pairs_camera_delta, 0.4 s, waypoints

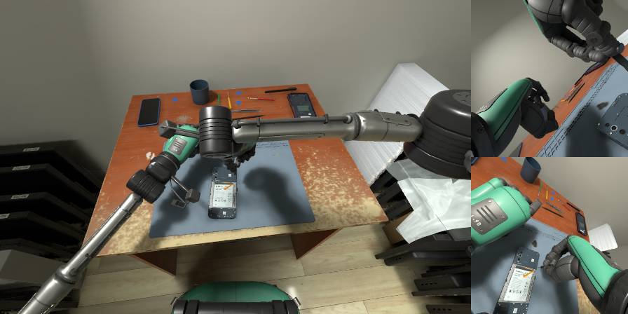R -7 21 503, 4 68 73, 27 -71 65, 0, tips 13 38 124, 21 48 122, 4 54 123, -9 33 67, -19 34 62. L -94 -58 588, 26 -20 94, -38 88 29, 10, tips 17 -29 107, 18 -65 108, 6 -43 74, -10 -40 66, -21 -40 60. Base. Head 0 44. Camera 1259, 0 -60 -80

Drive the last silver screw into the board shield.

R: position x=+0 y=+0 z=+2 rotation rx=-0.7 ry=+10.3 rz=+13.2 grip=+1 thumb thumb_x=-2 thumb_y=+8 thumb_z=-3 index index_x=+0 index_y=-1 index_z=+0 middle middle_x=+1 middle_y=-5 middle_z=-2 ring ring_x=+0 ring_y=+0 ring_z=+0 little little_x=+1 little_y=+0 little_z=+0 | L: position x=+0 y=+0 z=+0 grip=-1 thumb thumb_x=+0 thumb_y=+0 thumb_z=+0 index index_x=+0 index_y=+1 index_z=+0 middle middle_x=+0 middle_y=+0 middle_z=+0 ring ring_x=+0 ring_y=+0 ring_z=-1 little little_x=+0 little_y=+0 little_z=+0 | base forward=+0 left=+0 turn_left=+0.0 | head pan=+0.1 tilt=+0.0
